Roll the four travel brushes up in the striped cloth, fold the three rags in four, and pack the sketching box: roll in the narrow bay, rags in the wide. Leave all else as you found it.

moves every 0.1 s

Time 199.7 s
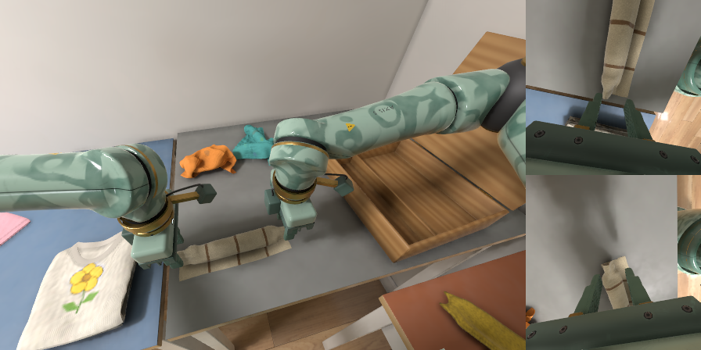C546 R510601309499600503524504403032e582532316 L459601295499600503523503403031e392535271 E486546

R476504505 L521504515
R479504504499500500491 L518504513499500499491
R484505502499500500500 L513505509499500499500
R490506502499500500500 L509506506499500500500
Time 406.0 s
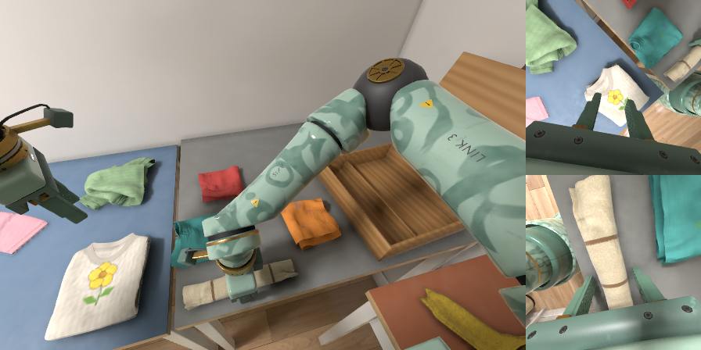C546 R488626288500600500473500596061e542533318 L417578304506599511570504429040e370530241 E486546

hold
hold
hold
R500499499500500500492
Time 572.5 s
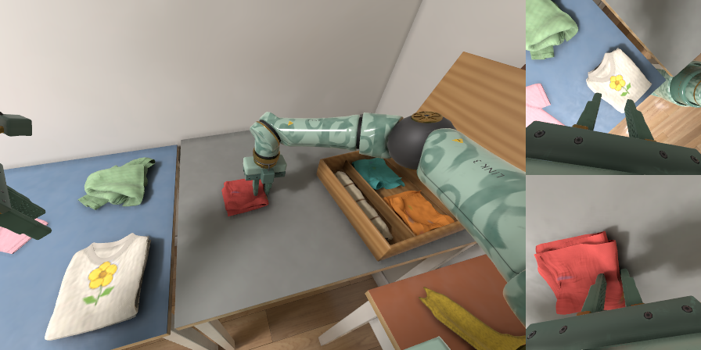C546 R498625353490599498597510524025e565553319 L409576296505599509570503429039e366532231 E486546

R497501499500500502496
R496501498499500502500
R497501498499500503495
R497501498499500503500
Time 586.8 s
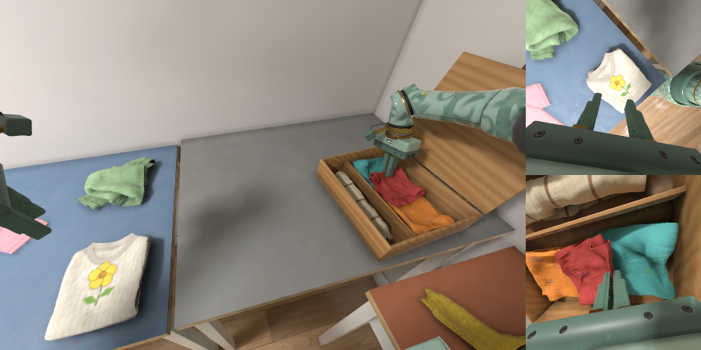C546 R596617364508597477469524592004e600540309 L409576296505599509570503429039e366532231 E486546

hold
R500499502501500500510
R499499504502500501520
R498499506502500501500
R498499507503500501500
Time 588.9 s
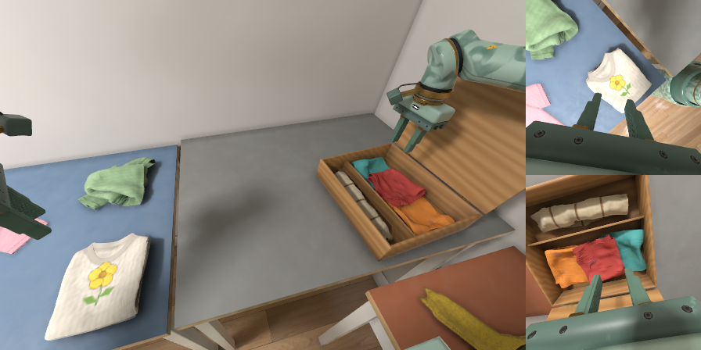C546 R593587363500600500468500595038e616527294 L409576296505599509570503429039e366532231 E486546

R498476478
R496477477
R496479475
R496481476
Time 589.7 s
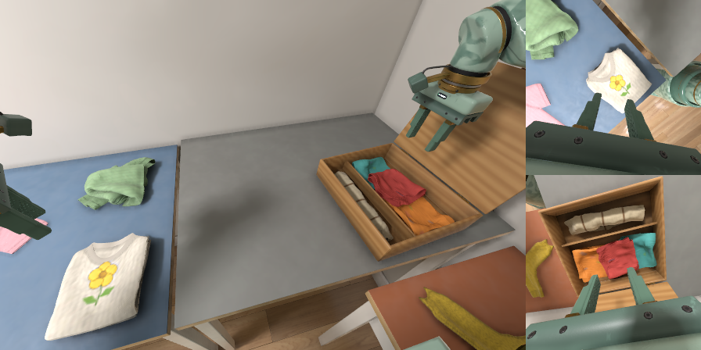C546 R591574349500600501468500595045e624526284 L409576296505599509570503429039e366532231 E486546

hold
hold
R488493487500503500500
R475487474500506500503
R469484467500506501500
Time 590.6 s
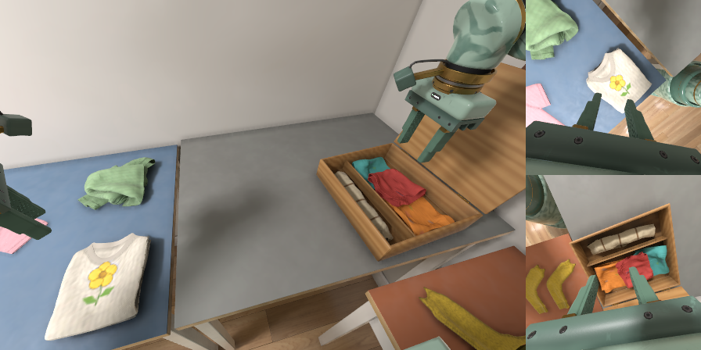C546 R574567332501600500481500598051e625526281 L409576296505599509570503429039e366532231 E486546

R472494473500506501500
R473495475500506501500
R474495476499506501503
R474496477499506501500
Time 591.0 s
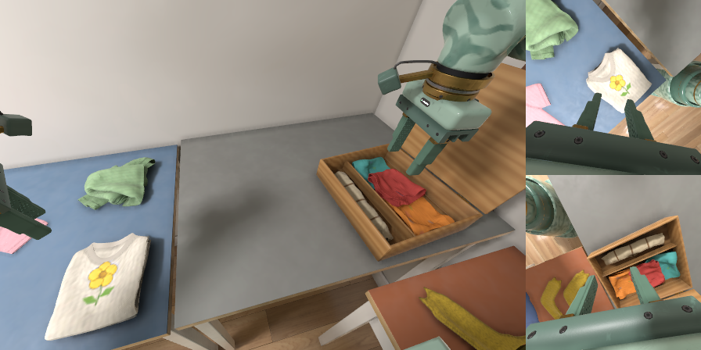C546 R563565321500600500490500599054e624524283 L409576296505599509570503429039e366532231 E486546

R475497478500506500500
R475498479500506500500e490488509
R477498482500505501500
R486499489499503501500
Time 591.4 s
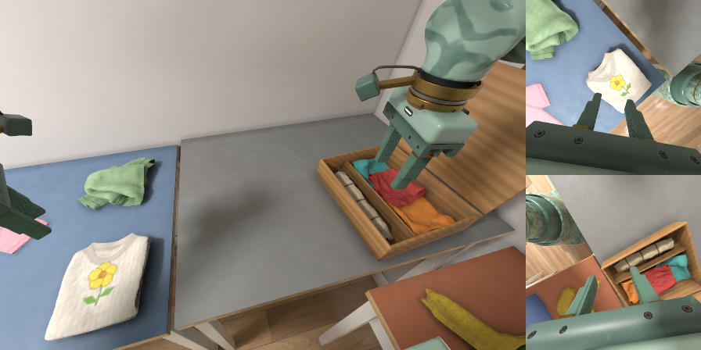C546 R553564313501600501498499600054e620520287 L409576296505599509570503429039e366532231 E486546

R495500495
hold
hold
hold
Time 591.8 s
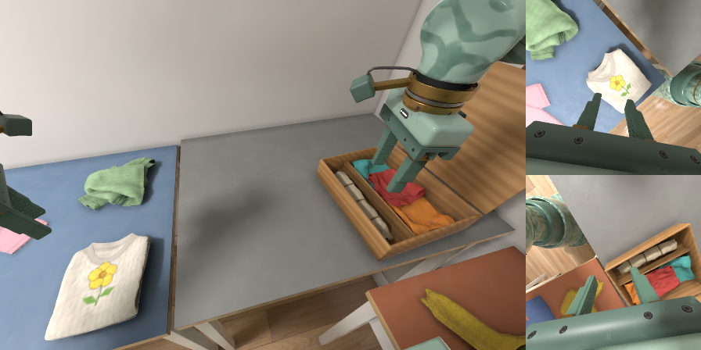C546 R552565312500600500499500600054e620520287 L409576296505599509570503429039e366532231 E486546

hold
hold
hold
hold
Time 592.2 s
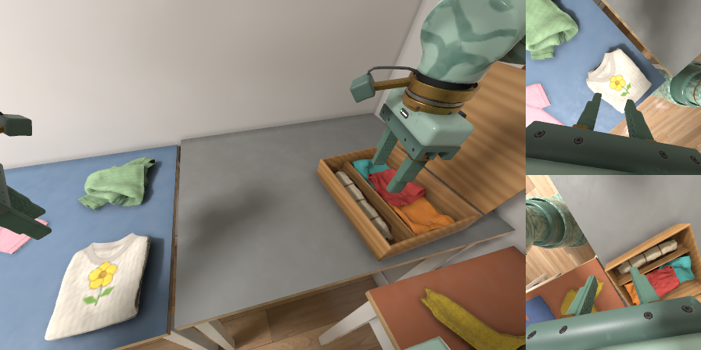C546 R552565312500600500499500600054e620520287 L409576296505599509570503429039e366532231 E486546

hold
hold
hold
hold
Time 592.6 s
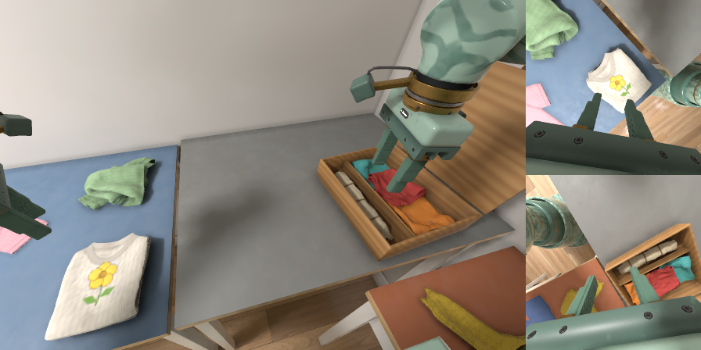C546 R552565312500600500499500600054e620520287 L409576296505599509570503429039e366532231 E486546

done
